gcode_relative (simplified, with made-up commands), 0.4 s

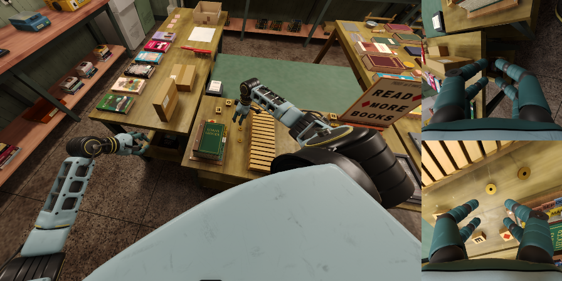R 471 -438 97, 1 2 -100, -46 89 1, 42, tips 19 -29 131, 19 29 131, -19 29 131, -19 -29 131. L 525 73 189, 27 -54 -80, -63 53 -57, 11, tips 19 13 131, 19 -14 131, -19 -14 131, -19 14 131. Base. Head -30 60. Camera 111 -35 739, 43 -25 -87, -50 -87 0

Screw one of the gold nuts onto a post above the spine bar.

T1 G91 G1 X0.1 Y-0.8 Z-11.9 A-0.3 B0.0 C1.5 S41.5
T2 G91 G1 X0.2 Y0.3 Z-0.1 A0.0 B0.0 C0.0 S11.3
